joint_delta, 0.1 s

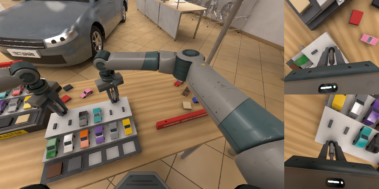R joints 86 -5 -92 82 86 -88 -124, 550 165 83, 0 0 -100, -52 86 0, 25. L joints 83 76 -89 121 85 -86 125, 467 435 83, 0 0 -100, 99 -17 0, 25. Torso joints 672. Base. Head 0 48. Camera 135 3 596, 67 0 -75, 0 -100 0

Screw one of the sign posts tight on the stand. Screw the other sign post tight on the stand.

R491500508500491492875475 L497500498500498503127475 T503 B500500500 E499500
